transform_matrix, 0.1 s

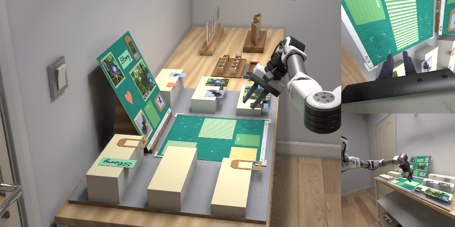R 692 -203 91, 54 -9 -83, 82 -14 55, 24. Base. Camera 870 1349 746, 5 -91 -41, -100 -4 -3
matrix: 0.172 0.822 0.543 0.692 0.985 -0.144 -0.094 -0.203 0.001 0.551 -0.835 0.091; gripper: 0.024
base: 0.000 0.000 0.000

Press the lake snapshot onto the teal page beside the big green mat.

matrix: 0.172 0.751 0.638 0.651 0.985 -0.131 -0.112 -0.237 0.000 0.648 -0.762 0.098
